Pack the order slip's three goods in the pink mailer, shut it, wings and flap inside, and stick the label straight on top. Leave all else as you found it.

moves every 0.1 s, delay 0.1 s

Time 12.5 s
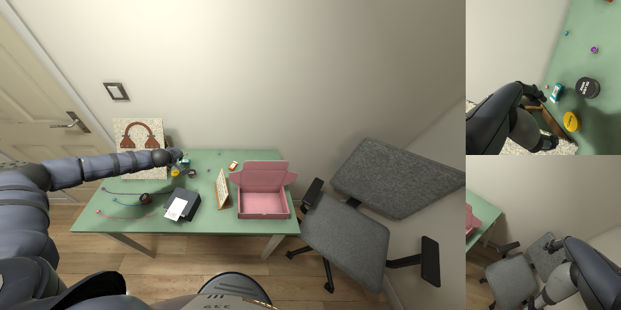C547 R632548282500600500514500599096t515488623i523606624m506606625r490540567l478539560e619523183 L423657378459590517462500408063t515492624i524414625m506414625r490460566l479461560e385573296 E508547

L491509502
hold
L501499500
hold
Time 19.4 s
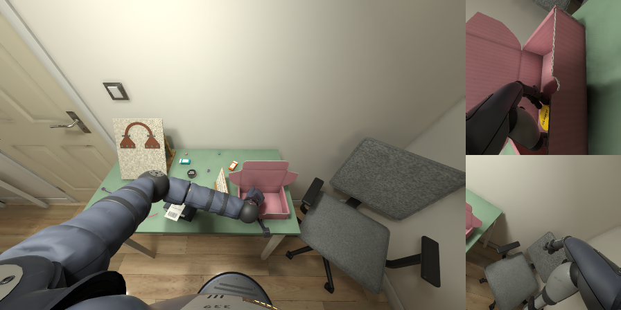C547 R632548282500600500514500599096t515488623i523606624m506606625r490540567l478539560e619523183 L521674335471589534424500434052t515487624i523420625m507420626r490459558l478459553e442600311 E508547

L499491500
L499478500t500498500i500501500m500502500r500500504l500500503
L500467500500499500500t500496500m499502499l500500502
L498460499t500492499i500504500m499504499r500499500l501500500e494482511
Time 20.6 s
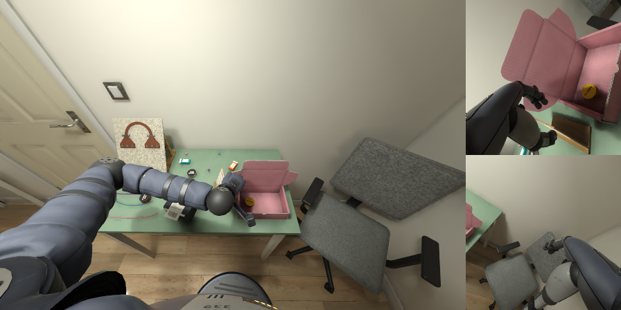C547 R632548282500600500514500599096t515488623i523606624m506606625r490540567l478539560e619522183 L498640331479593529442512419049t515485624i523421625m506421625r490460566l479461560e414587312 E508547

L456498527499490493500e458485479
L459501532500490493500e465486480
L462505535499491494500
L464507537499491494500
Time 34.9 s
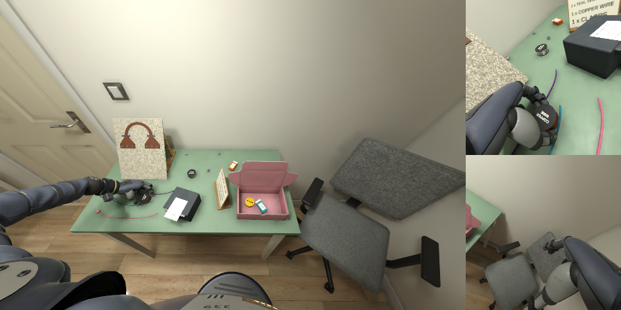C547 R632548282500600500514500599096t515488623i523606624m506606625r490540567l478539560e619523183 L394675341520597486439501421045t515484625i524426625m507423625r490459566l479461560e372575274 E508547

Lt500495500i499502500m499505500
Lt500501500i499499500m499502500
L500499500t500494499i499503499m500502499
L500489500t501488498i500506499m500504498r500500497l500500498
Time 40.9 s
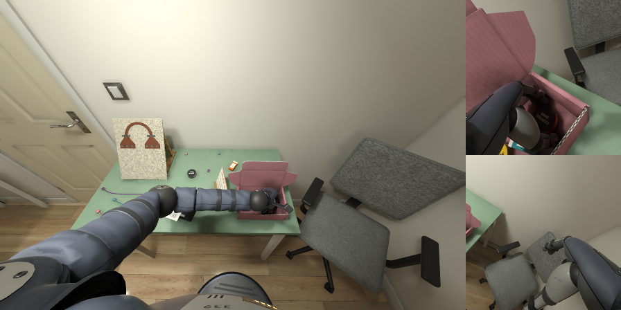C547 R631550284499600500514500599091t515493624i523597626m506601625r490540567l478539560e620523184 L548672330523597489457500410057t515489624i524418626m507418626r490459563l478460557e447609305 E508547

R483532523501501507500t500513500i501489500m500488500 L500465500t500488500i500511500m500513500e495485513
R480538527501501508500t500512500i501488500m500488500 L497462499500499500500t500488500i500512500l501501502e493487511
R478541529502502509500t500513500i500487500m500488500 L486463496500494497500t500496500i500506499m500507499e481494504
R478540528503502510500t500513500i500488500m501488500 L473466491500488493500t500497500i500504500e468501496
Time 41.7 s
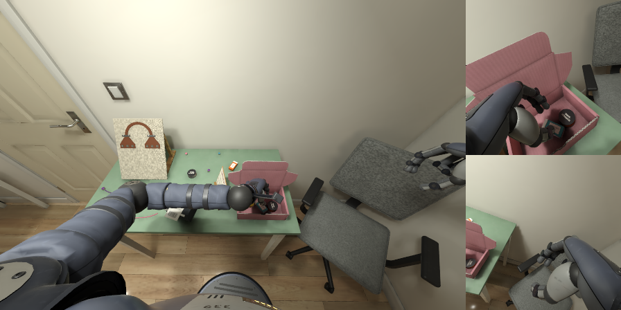C547 R613581306473596506519499598035t515521624i524571625m506572625r490540567l478539560e631529198 L531645325538592497479506402027t515475624i524433625m507433625r490460565l479461559e428605305 E508547

R480541529503503512500t500499500i500499500m500499500 L453484499499486490500e453498479
R480541528503503512500t500505499i499497499m500496499r500501499l500500499 L452487504499486490500i500499500e452494477
R479541528503503512500t500502500i499500500m500499500l501500500 L451491509499487491500e453490475
R479541528504504512500t500503500i500499500m500498500l501500500 L452495514500487490500e456487474
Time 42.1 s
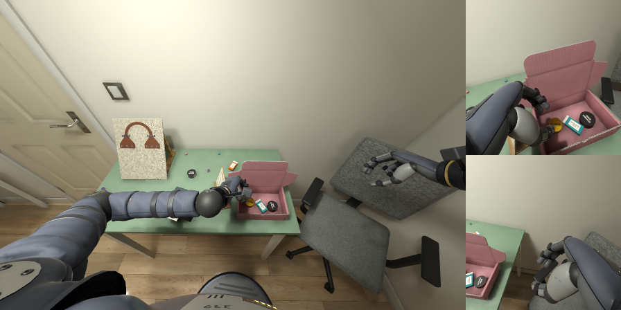C547 R603599319456589511523499597029t515524624i523568625m506569625r490540566l478539559e637542211 L510637326551586506501506400030t515475625i524431626m507430626r490460566l479461560e407604296 E508547

R480541528504504512500t500500501i501501500m500501500 L455499520500487490500
R480541528504504513500m500501500 L459501525499487490500
R479542528504504513500i500501500 L468505533499487490500
R479542527504505514500 L477507538499488491500
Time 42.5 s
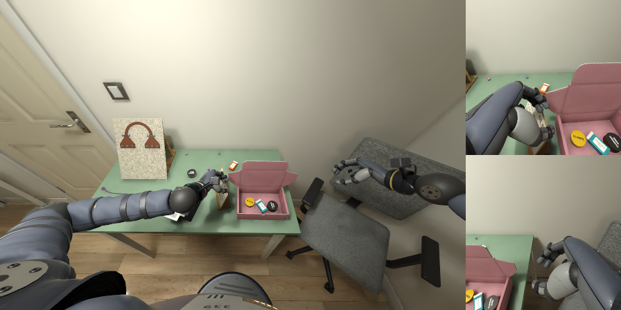C547 R592620334439576520529499596030t515524625i524569625m506569625r490541566l479539560e639566226 L490637339562576518524503403030t515475625i524431625m507430626r490460566l479461560e389598284 E508547

R480542527505505514500 L487507534500490492500e500500500
R480541526504505514500 L494506525500492494500
R483533522504504512500 L498503513
R489524516503503508500
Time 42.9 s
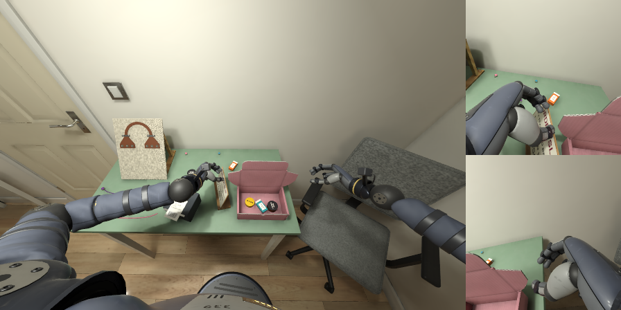C547 R582636345425560528535500594030t515524625i524569625m506569625r490541566l479539560e633585235 L486639350566571525535500406030t515475625i524431625m507430626r490460566l479461560e389598284 E508547

R495513507501502504500
L500499499
R501500500
hold
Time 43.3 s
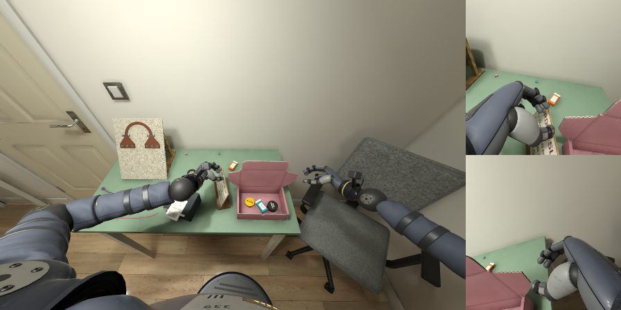C547 R581639347424557530537500593030t515524625i524569625m506569625r490541566l479539560e631589237 L487639350566571525535500406030t515475625i524431625m507430626r490460566l479461560e389598284 E508547

R499500500 L502500500
R493499501 L507500499
R487499502 L513500499500499500500
R483499502501499500500 L517499499
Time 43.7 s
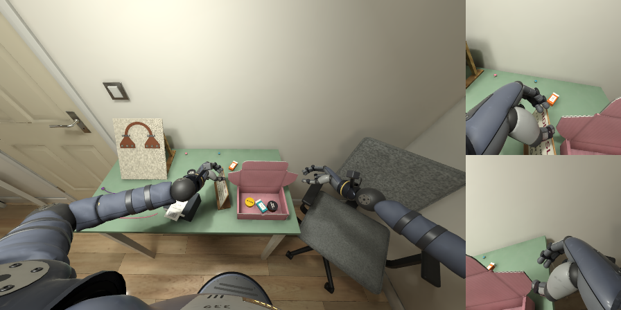C547 R579639348424558530537500593030t515524625i524569625m506569625r490541566l479539560e631589238 L489639350566571525535500406030t515475625i524431625m507430626r490460566l479461560e390599284 E508547

R481499501 L518499499500499500500
R482500500 L517500499
R484500500 L515500499
R486500500 L512500499
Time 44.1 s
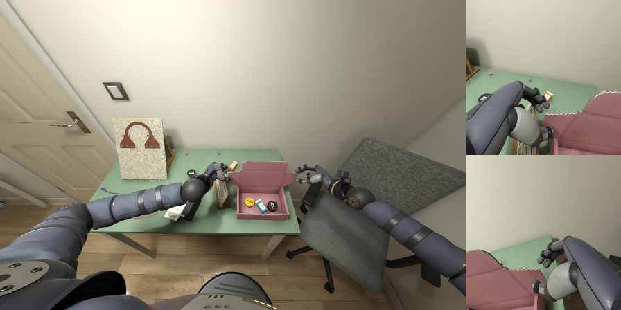C547 R571639348424557530536500593030t515524625i524569625m506569625r490541566l479539560e628594238 L496639349566571526536500407030t515475625i524431625m507430626r490460566l479461560e397604287 E508547

R489500500t500506499i500497500m500496500 L510500500t500495500i500504500m500505500
R493499500t500507499i500496500m500495500 L507500500t500494500i500505500m500506500
R497500500i500496500m500495500 Lt500494500i500505500m500506500
R498500500t500504500i500496500m500495500 L501500499t500495500i500505500m500506500
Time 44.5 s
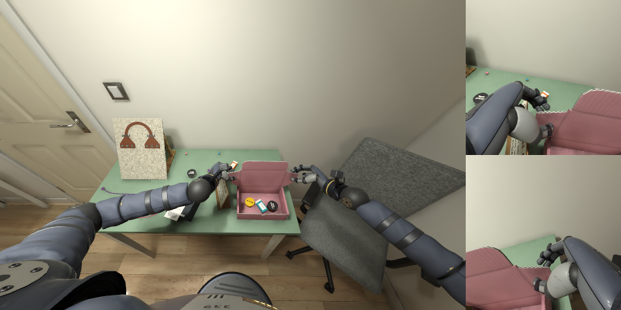C547 R567639348424557530536500593019t515530624i524565625m506565625r490541566l479539560e625599238 L500639349566571526536500407020t515470625i524435625m507436626r490460566l479461560e401606288 E508547

Ri500496500m500495500 Lt500495500i500505500m500506500
Rt500503500i500496500m500495500 L500500500t500495500i500505500m500506500
Rt500504500i500496500m500495500 Lt500495500i500506500m500506500
Ri500496500m500495500 Lt500495500i500506500m500507499
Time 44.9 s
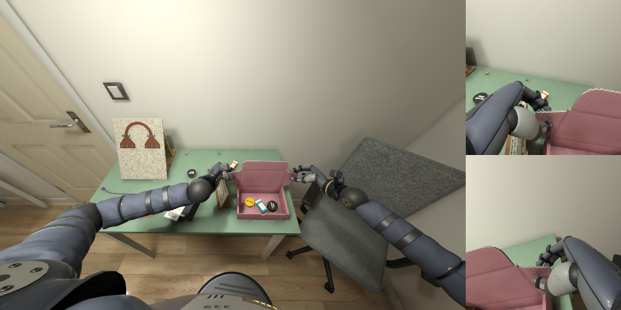C547 R567639348424557530536500593010t515534624i524560625m506558625r490541566l479539560e625599238 L500639349566571526536500407007t515464625i524442626m507443626r490460566l479461560e401606288 E508547

Rt500504500i500495500m500495500 Lt500495500i500506500m500504499
Rt500504500i500495500m500495500 Lt500498500i500505500
Rt500504500i500495500m500499500 Lt501492497i499503498m499505497r500500499l500500499
Rt500499500i500495500 Lt502486494i499504497m499508496r500500497l501500497
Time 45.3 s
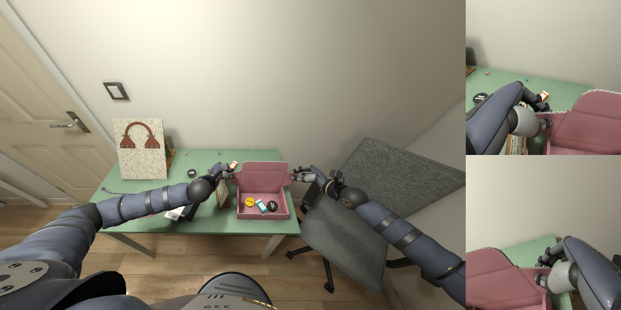C547 R567639348424557530536500593003t515537625i524555625m507555626r490541566l479539560e625599238 L500639349566571526536500407002t515463625i524448626m507444626r490460566l479461560e401606289 E508547

Rt500504498i500499499m499496498 Lt502482493i498505497m499510495
R500500500t500510496i499497498m499492496r500500498l500500498 Lm499510495r500500497l501500497
Rt501516494i498495497m499490495r500500497 Lr500500497l501500497
Rt501517494l500500497 Lm499511495r500500497
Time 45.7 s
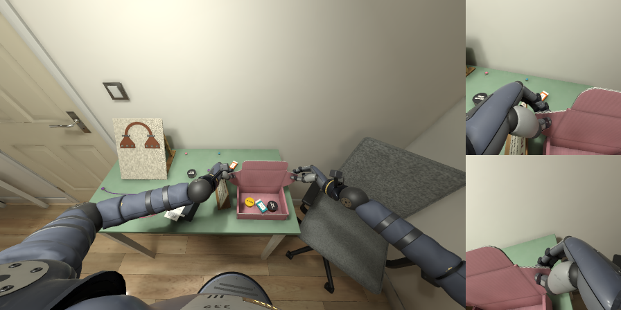C547 R566639348424557530536500593000t515539624i523552624m506554625r490540564l479540558e625599238 L500639349566571526536500407000t515460624i523448624m506445626r490460562l479461556e401606288 E508547

Ri499495498r500500497 Lr500500497l500500498
Rt502515495m499490496r500500497l501500498
Rl501501498 Lr500499497l500500498
R499500498500505500500r500500497l500501498 L500500498500494500500e506503501
R498500495500512500500 L501500495500487500500
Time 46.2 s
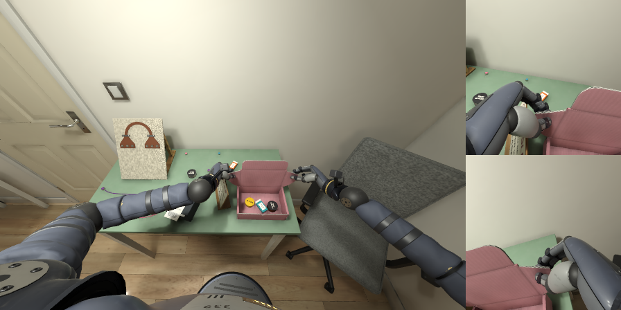C547 R567639348424557531537499593000t515539624i523552624m506554626r491540560l479540555e625599238 L500639349566571526537500407000t515460624i523448624m507445626r491460558l479461553e401606288 E508547

R498500493500516500500m500490495r499501497l500500498 L502499493500483500500r499499499l500499499
R498500493500517500500 L502500493500482500500
R497500494500517501500m500490494l500501498e461536480 L502500494500482499500
R497501494501517502500e458533482 L503500495501482499500i500504498m498512494r500499499l500499499
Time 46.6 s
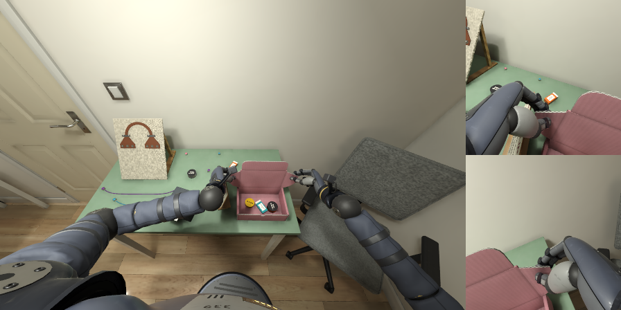C547 R566639346433557547557499582000t515539624i523552624m507554626r490541557l479541553e613615228 L501639348557571542559500419000t514460624i522448624m507445626r490459557l479460552e409613288 E508547

R496501494502517502500m498489494r500501499e453531482 L504500494501482499500
R495500493502517502500e448528483 L504500493502483498500
R493501492503517503500e445524484 L505501493503483497500t505485494m499514493r500499499l500499499
R491501491504516503500m500487493r500501499l500500499e442520484 L507501492503483497500
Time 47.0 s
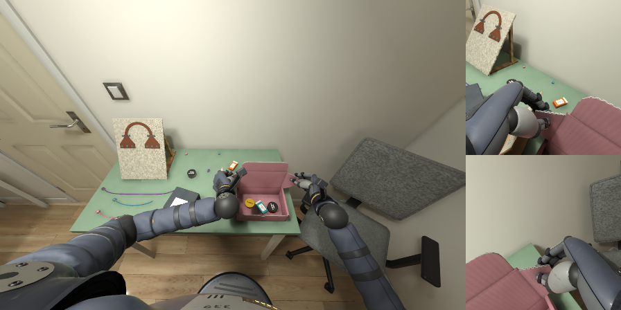C547 R566639344446554565576499564000t514540624i523552624m505556627r490542556l478542552e593628220 L501639345546568557578500438000t512460624i523449624m506443627r490458556l478459551e421620285 E508547

R489502491505515504500e442515484 L509501491504483497500e535518484
R486502491506515505500e445510484 L511502491506483497500e536517481
R482503490506513504500e451505485 L514502490506485497500e536514482
R479504489505511502500e457501486 L518503488506487497500e537512480
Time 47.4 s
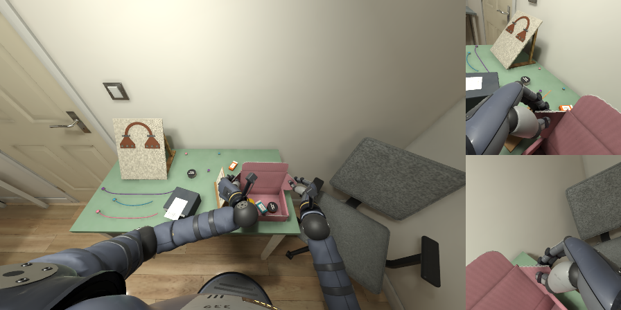C547 R563640340460546580590500545000t515541624i524553625m508554625r490543556l478542551e570634213 L504639342531562572592501460000t513459623i524447624m505445626r490457556l478458550e435627280 E508547

R483507487503507501500e473499485 L516506486504490498500e533511476
R489510486501504501500i498492497m498491496e491497485 L511509484502493499500i498507498m501509495e525510473
R493513485e504496485 L507512483501496499500e515509472
R494516485e511495485 L504514483t501485495i498509497e508508472
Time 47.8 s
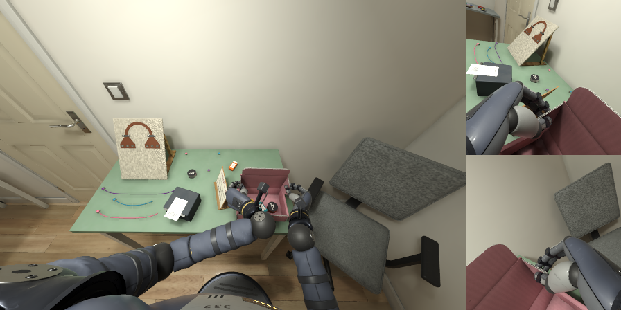C547 R559642334469542585594499534000t516540624i524554625m508553625r490543556l478541551e558634207 L508642336522557579597500474000t516460624i524445625m506447625r490457556l478458550e448632270 E508547

R495518486e513496487 L502516485e504507472
R495519488e513496489 L502517486499501500500e503506473
R496520490e514496492 L502519488e501504479
R496521492e514496494 L502521490
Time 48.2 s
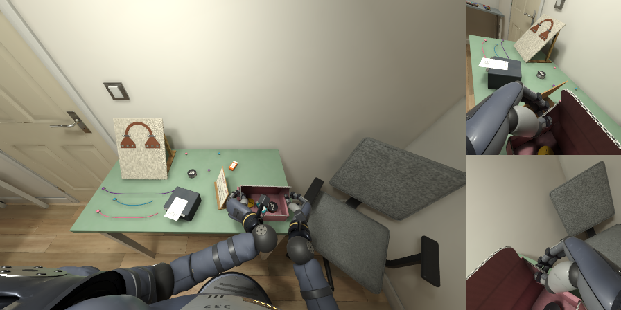C547 R558648328469542586594499534000t517540624i524554625m508553625r490543556l478541551e563632200 L509648329521557580597500475000t516460624i524445626m507447625r490457556l478458550e451635258 E508547

R498522494e514497497 L501522492
R498520495e515498499 L500521494
R498514497e511499500 L500514497
L501507499
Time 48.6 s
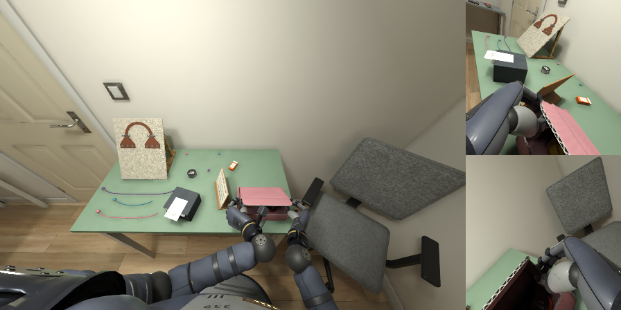C547 R558656324469542585594499534000t517539624i524554625m507553625r490543556l478541551e569630198 L508655325521556580597500475000t516460624i524446625m507447625r490457556l478458550e449636253 E508547

Rt499516494i498493498
Lt499485494m499507496
Rt499514495i499494498m498493497
Rt500506498i500498499m499497499
Rt500499500i500500499m501501500
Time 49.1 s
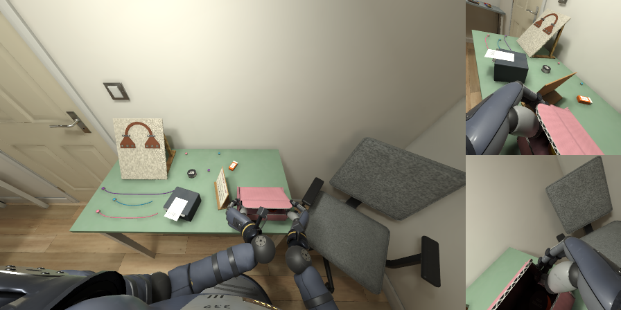C547 R558656324469542585594499535000t516539624i523554625m507553625r490543556l478541551e570630198 L508656325521557580597500475000t516460624i524446625m507447625r490457556l478458550e449636253 E508547

Rt500498500i500502500m501502500
Rt500497500i500503500m501503500
Rt500496500i500504500m500504500
Rt500494500i500507500m500510500r500500503l500499503
